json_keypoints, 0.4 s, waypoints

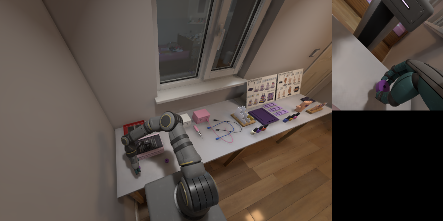R 316 219 52, 0 0 -100, -100 5 0, 21, tips 13 22 104, 20 56 105, 6 55 105. Base. Camera 17 132 819, 68 -24 -70, -33 -94 0
{"arm": {"points": [316.2, 219.3, 171.7, 336.5, 217.9, 51.7, 295.9, 220.0, 51.7], "thumb": [13.1, 22.2, 104.4], "index": [20.1, 55.6, 105.3], "middle": [5.7, 55.2, 105.1]}, "base": [0.0, 0.0, 0.000]}

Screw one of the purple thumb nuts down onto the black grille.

{"arm": {"points": [363.8, 215.5, 246.6, 377.0, 216.8, 126.7, 351.6, 213.6, 126.6], "thumb": [15.0, 40.6, 98.8], "index": [18.5, 46.0, 102.2], "middle": [5.3, 46.6, 102.1]}, "base": [0.1, 0.1, 0.000]}
